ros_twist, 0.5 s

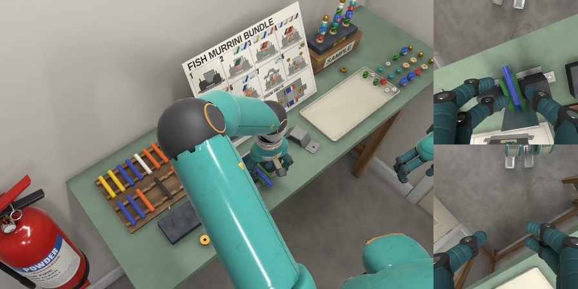R 362 -158 166, 0 0 -100, 0 100 0, 50, tips 0 -34 146, 12 33 147, -12 33 147. L 450 172 95, 5 -11 -99, -16 98 -12, 30, tips 0 34 148, 12 -23 146, -12 -2 141. Base. Camera -33 358 933, 57 -6 -82, -11 -99 0

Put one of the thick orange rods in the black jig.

right_twist: {linear: {x: 0.000, y: 0.000, z: 0.000}, angular: {x: 0.00, y: 0.00, z: 0.00}}
right_gripper: {position: 0.050}
right_thumb: {thumb_x: 0.000, thumb_y: 0.000, thumb_z: 0.000}
right_index: {index_x: 0.000, index_y: 0.000, index_z: 0.000}
right_middle: {middle_x: 0.000, middle_y: 0.000, middle_z: 0.000}
left_twist: {linear: {x: 0.000, y: 0.000, z: 0.000}, angular: {x: 0.00, y: 0.00, z: 0.00}}
left_gripper: {position: 0.047}
left_thumb: {thumb_x: 0.000, thumb_y: 0.034, thumb_z: -0.003}
left_index: {index_x: 0.000, index_y: -0.010, index_z: -0.001}
left_middle: {middle_x: 0.000, middle_y: 0.022, middle_z: -0.013}
cmd_vel: {linear: {x: 0.000, y: 0.000}, angular: {z: 0.000}}
